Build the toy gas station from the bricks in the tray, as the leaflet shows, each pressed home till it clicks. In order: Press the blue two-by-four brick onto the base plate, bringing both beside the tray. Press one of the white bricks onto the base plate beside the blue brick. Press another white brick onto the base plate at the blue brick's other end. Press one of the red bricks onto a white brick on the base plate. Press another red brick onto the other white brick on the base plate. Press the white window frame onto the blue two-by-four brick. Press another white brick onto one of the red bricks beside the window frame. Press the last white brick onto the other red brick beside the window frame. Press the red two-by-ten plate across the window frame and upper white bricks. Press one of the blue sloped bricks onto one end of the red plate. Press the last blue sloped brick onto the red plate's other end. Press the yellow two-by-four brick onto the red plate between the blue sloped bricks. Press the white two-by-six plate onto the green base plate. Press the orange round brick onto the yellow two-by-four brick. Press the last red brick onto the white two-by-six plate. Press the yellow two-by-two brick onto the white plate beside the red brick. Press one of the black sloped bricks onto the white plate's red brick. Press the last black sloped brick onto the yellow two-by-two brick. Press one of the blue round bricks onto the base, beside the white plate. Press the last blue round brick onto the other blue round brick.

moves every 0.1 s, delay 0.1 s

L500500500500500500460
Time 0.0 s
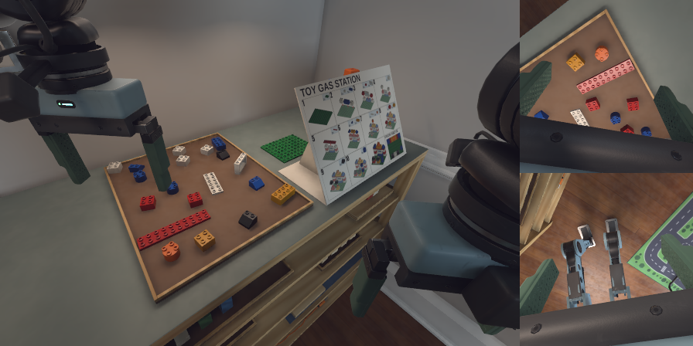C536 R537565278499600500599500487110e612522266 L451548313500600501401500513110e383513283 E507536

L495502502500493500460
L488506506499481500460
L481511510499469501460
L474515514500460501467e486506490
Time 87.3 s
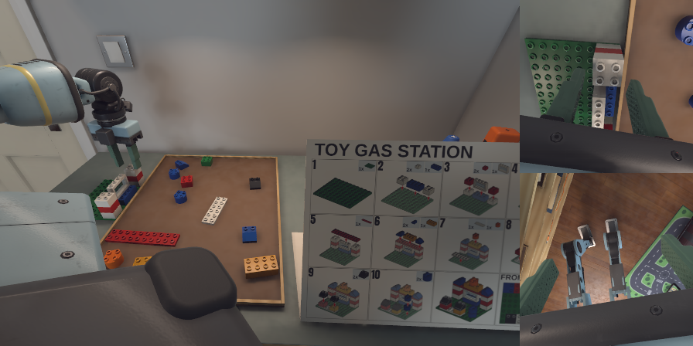C535 R559566234499600500560500420110e603523172 L406585386500600501594501467045e377527311 E553534

L505492448499535499500e482496459
L517496448499536500500e485499463
L527497450499536500500e490500472
L533498453499536500500e493502479
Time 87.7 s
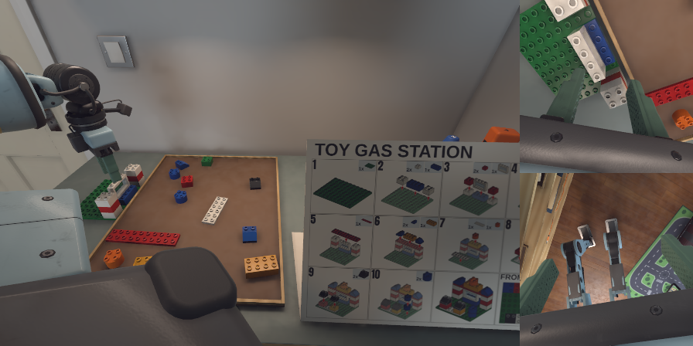C535 R559566234499600500560501420110e603523172 L410581364500600501564501424045e371527296 E553534

L537498456499535499500e495504486
L538499459499535499500e497506494
L536501462499535499500e498506499
L529505470499529499500e499506503
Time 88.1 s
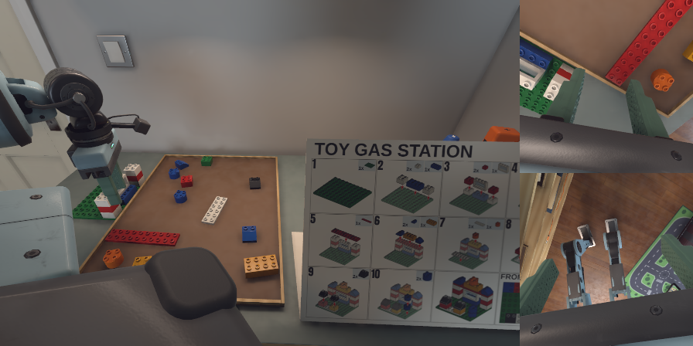C535 R559566234499600500560500420110e603523172 L425581345499600501517501401045e369528292 E553534

L520510479499521499500e500506504
L511509489499511499500
L504504497500504500500
hold
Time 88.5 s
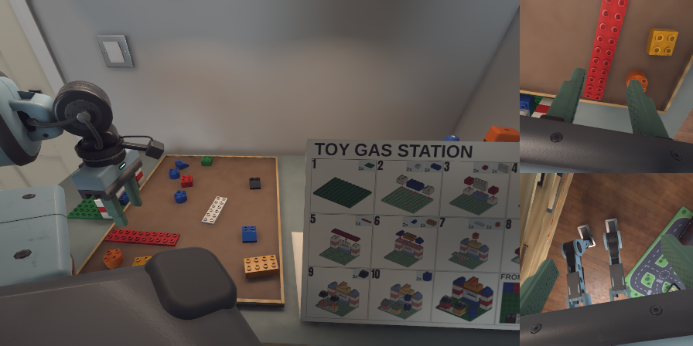C535 R559566234499600500560501420110e603523172 L432584337500600500491500400045e369530293 E553534

L500500500
L500501500
L499512503
L497526506
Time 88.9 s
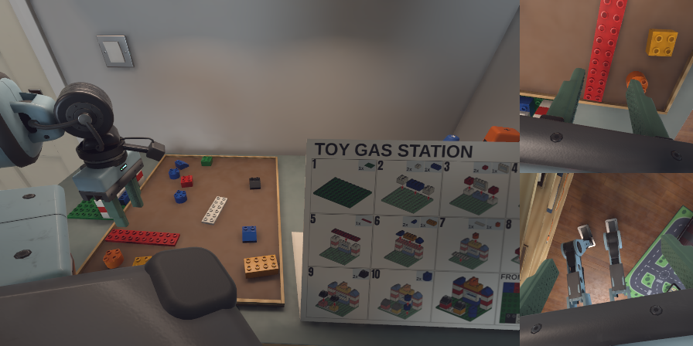C535 R559566234499600500560501420110e603523172 L432586338500600501490501400045e369530294 E553534

L497536505
L499539502e500506506
L500531500
L500520499
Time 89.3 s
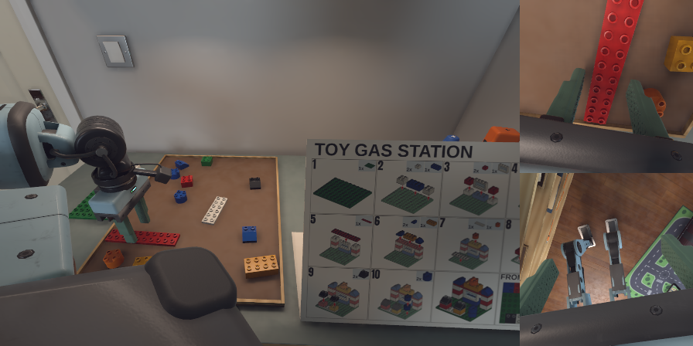C535 R559566234499600500560501420110e603523172 L431601340500600500490500400045e369532296 E553534

L500509499
hold
L500500500
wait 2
L500501500
L500502500
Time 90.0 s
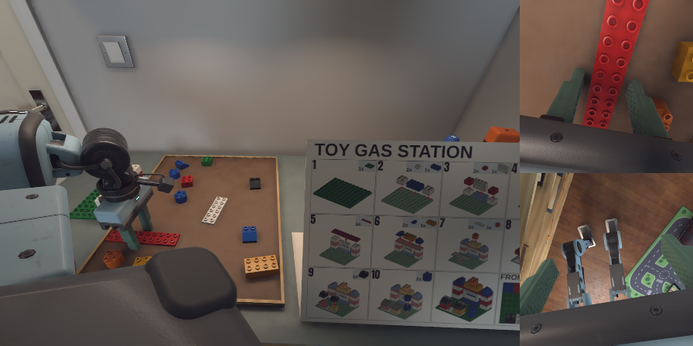C535 R559566234499600500560501420110e603523172 L431603339500600500490500400045e369532297 E553534

L500502500
L500502500
L500502500
L500500500
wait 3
